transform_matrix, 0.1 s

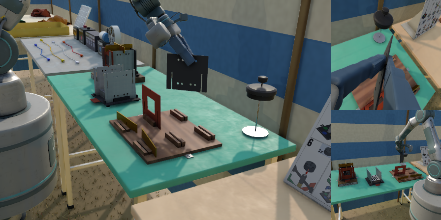R 642 57 1105, 52 -43 -73, -60 -80 4, 3. Camera 194 -995 1369, 30 88 -37, 95 -31 3
matrix: 0.603 -0.604 0.521 0.642 -0.421 -0.796 -0.435 0.057 0.677 0.043 -0.735 1.105; gripper: 0.003

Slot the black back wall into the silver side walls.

matrix: 0.686 -0.387 0.616 0.630 -0.266 -0.922 -0.283 0.097 0.677 0.030 -0.735 1.116; gripper: 0.000
